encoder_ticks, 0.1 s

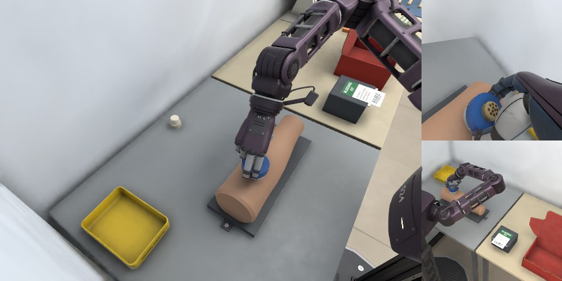R joints 113 39 -109 118 120 -44 -26, 392 -2 916, 0 0 -100, -4 100 0, 53, tips 14 6 105, 20 72 105, 6 72 106, -8 35 48, -18 35 43. Torso joints 536. Camera 338 332 1368, 28 -59 -76, -90 -43 0
3338,2494,803,3386,3410,1549,1749,53,14,6,105,20,72,105,6,72,106,-8,35,48,-18,35,43,536

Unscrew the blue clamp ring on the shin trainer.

3433,2479,695,3443,3316,1663,1973,60,13,2,105,19,75,105,6,76,106,-8,34,49,-18,34,44,537
